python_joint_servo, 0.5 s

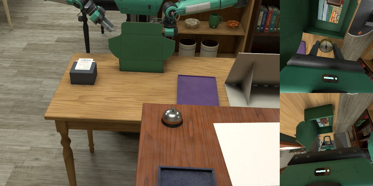R joints 89 55 -86 121 -64 55 -38, 476 -90 207, -6 70 -71, -99 -10 -1, 49. L joints 97 54 -102 125 90 -83 -14, 468 223 114, 0 1 -100, -100 -9 0, 48. Torso joints 561. Base. Camera 2074 331 954, -80 -13 -58, -16 99 0
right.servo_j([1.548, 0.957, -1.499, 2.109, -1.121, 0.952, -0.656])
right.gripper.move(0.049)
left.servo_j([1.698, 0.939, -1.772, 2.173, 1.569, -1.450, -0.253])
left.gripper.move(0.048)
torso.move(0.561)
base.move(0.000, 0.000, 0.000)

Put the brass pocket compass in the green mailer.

right.servo_j([1.548, 0.958, -1.499, 2.110, -1.123, 0.950, -0.655])
left.servo_j([1.609, 0.683, -1.791, 2.094, 1.489, -1.385, -0.066])
left.gripper.move(0.038)
